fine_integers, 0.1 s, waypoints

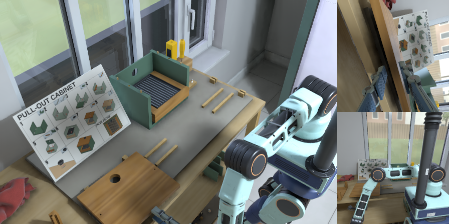R 281 502 40, 99 -5 -11, 11 -1 99, 30. Base. Camera -153 956 1119, 47 -56 -68, -76 -64 0
28056,50214,4047,13180,12496,11168,3036,0,0,0

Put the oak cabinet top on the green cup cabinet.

31961,50237,3547,13057,12380,11292,3036,61,-1,-1
